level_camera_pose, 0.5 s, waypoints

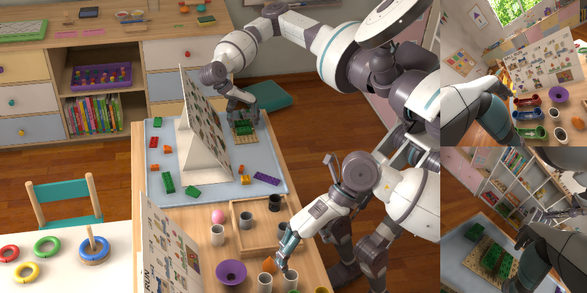R 75 1188 1621, 4 98 -20, 99 0 15, 51, tips 21 9 153, 21 107 154, 9 54 91. L 190 982 807, 0 100 0, 86 0 52, 119, tips 22 14 152, 30 -130 154, 6 -130 154. Camera 1255, -1 63 78, 100 2 0
R519797655504598480599500515051t500500500i500500500m500500500 L548746452500600500586500552119t500500500i500500500m500500500

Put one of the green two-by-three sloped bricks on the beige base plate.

R516790653504598480599500515038t500508500i500492500m500501502
